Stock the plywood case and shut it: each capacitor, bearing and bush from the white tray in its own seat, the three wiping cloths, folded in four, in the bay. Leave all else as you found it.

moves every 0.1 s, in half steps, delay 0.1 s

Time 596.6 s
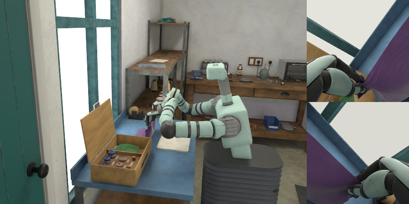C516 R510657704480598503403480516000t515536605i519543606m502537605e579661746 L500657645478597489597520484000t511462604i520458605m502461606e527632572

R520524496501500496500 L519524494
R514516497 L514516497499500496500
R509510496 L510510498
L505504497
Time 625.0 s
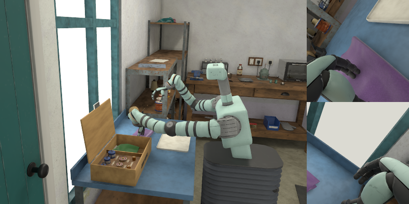C516 R513637733480595477403483516043t513512605i518567605m503567605e591653758 L485686675493600503468500405064t512499605i517422606m503423605e534643607

L504508497
L503508495m500499500
Lt501500500
L503506495
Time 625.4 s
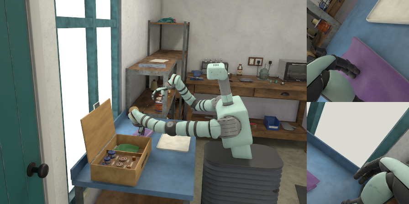C516 R513637733480595477403483516043t513512605i518567605m503567605e591653758 L485686675493600503468501405065t512500605i517423606m503423605e534643607

Lt502500499i501499499
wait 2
Lt502499500
Lt502497500i501502500m500501500
Lt502496501
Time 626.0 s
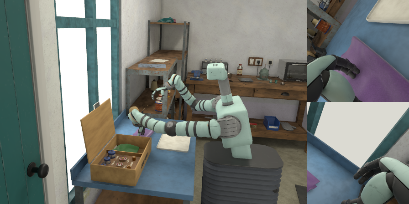C516 R513637733480595477403483516043t513512605i518567605m503567605e591653758 L485686675493600503468501405064t513499604i518422604m503422605e534643607

Lt501495501i500504501m500504501
L505506495t500492501i500507501m500502501
R502496498 Lt501484500i500511501m500504500
Lt501478499i500515500m500506500
L503508495t502475497i500517499m500508499
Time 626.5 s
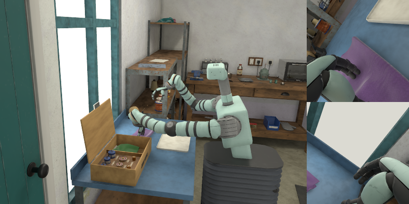C516 R513637733480595477403483516043t513512605i518567605m503567605e591653758 L485686675493600503468500405054t512493604i518426605m503425605e534643607

Li500516498m500509499
Lt501490498i500511499
L501506494t500502500i500503500m500502500
Lt499513502i500495501m500497501
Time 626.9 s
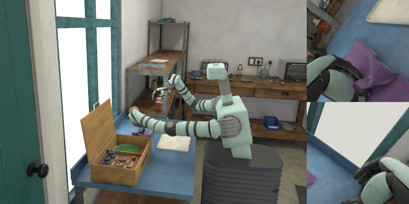C516 R513637733480595477403483516043t513512605i518567605m503567605e591653758 L485686675494600503468501405023t514472602i518440604m503435604e534643607

Lt499518502i500490501m500495501
Lt499517502i500490501
Lt500515501i500489501
Lt500513500i500491500
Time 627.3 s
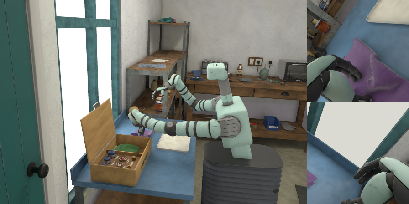C516 R513637733480595477403483516043t513512605i518567605m503567605e591653758 L485686675493600503468501405042t512487604i517434605m503430605e534643607

Lt501510500i501492500
Lt501507500
Lt501504500
Lt501498500i500500501m500502500
